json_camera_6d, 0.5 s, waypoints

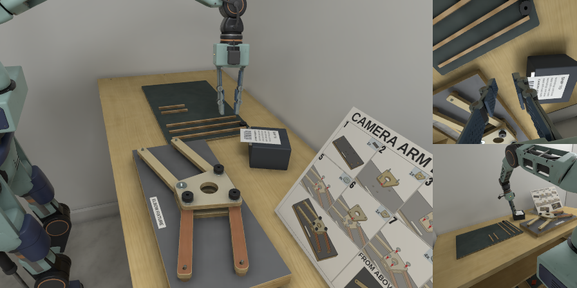R 38 -112 946, -2 95 32, 99 -4 16, 32. Base. Camera 541, 5 -84 -53
{"arm": {"position": [0.038, -0.112, 0.946], "rotation": [-0.164, -0.315, 0.935, 0.986, -0.035, 0.162], "gripper": 0.032}, "base": [0.000, 0.000, 0.000]}

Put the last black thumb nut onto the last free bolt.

{"arm": {"position": [0.078, -0.153, 1.022], "rotation": [-0.612, -0.024, 0.790, 0.755, -0.316, 0.575], "gripper": 0.032}, "base": [0.000, 0.000, 0.000]}
